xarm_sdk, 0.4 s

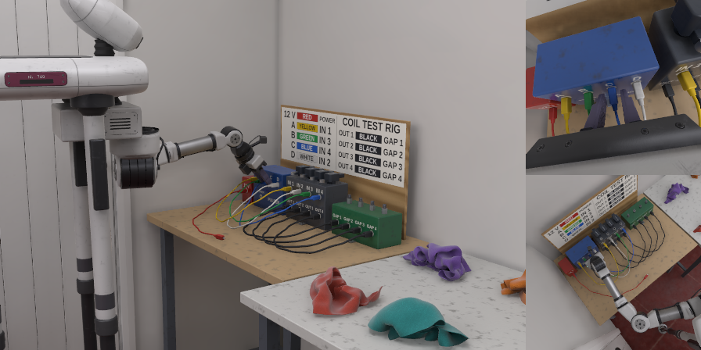R 805 430 120, 63 12 -77, 19 -98 0, 26. Base. Camera -156 -1826 617, 38 90 -19, 92 -39 0
arm.set_servo_cartesian([805.0, 430.1, 120.4, -180.0, -40.0, 10.8])
arm.set_gripper_position(200)
base.move(0.0, 0.0, 0.0)

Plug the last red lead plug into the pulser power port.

arm.set_servo_cartesian([765.8, 404.8, 141.7, -179.9, -40.1, 2.5])
